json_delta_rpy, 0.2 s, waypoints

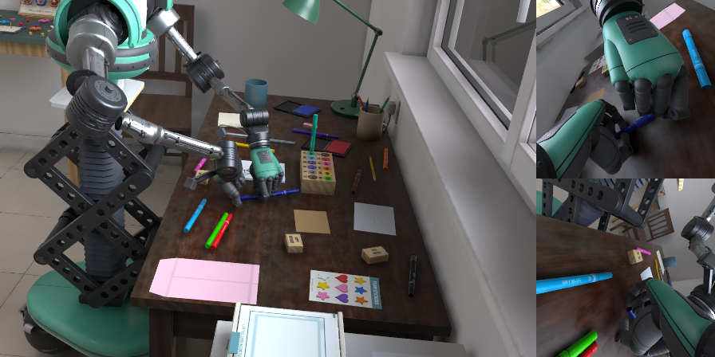R 387 -217 6, 39 18 -90, -44 90 -1, 10, tips 17 29 106, 18 65 108, 6 43 74, -10 41 66, -21 39 60. L 450 -172 -4, 2 1 -100, -42 91 0, 0, tips 17 -39 104, 18 -58 107, 7 -44 64, -10 -42 57, -21 -41 52. Base. Camera 477 -1621 780, -1 90 -44, 100 5 8

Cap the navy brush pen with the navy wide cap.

{"right": {"position": {"x": 0.1, "y": 0.0, "z": -0.1}, "thumb": {"thumb_x": 0.0, "thumb_y": -0.7, "thumb_z": -0.4}, "index": {"index_x": -0.7, "index_y": -0.1, "index_z": -0.8}, "middle": {"middle_x": 0.0, "middle_y": 0.0, "middle_z": 0.1}, "ring": {"ring_x": 0.0, "ring_y": 0.0, "ring_z": 0.1}, "little": {"little_x": 0.2, "little_y": 0.0, "little_z": 0.1}}, "left": {"position": {"x": -0.1, "y": 0.7, "z": -7.3}, "rotation": {"roll": 0.1, "pitch": 0.1, "yaw": 0.0}, "thumb": {"thumb_x": 4.1, "thumb_y": -21.3, "thumb_z": -15.1}, "index": {"index_x": 5.2, "index_y": 22.8, "index_z": -17.4}, "middle": {"middle_x": 0.0, "middle_y": -0.5, "middle_z": -0.5}, "ring": {"ring_x": -0.5, "ring_y": -0.6, "ring_z": -0.6}, "little": {"little_x": 0.4, "little_y": 0.0, "little_z": -0.1}}}
